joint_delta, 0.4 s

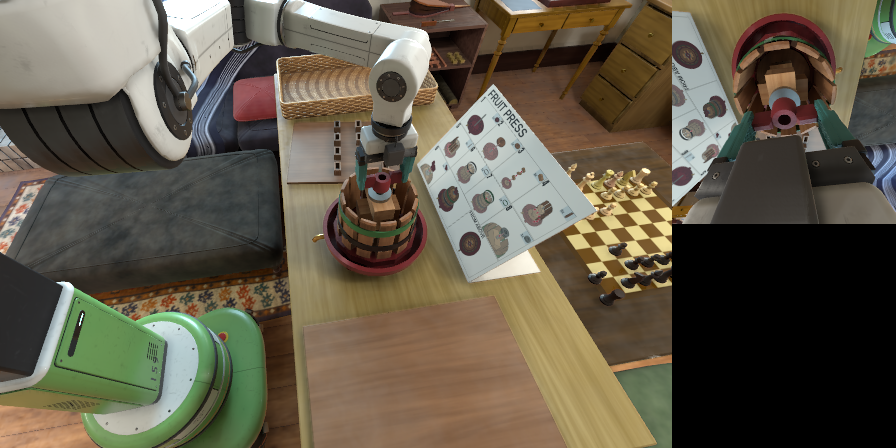R joints -84 81 99 118 -78 -86 54, 657 152 235, 0 1 -100, -100 -2 0, 84. Torso joints 551. Base. Camera 482 -269 705, 10 57 -82, 98 -19 -1

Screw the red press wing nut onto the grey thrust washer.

R503510510499496512999490 B500500500
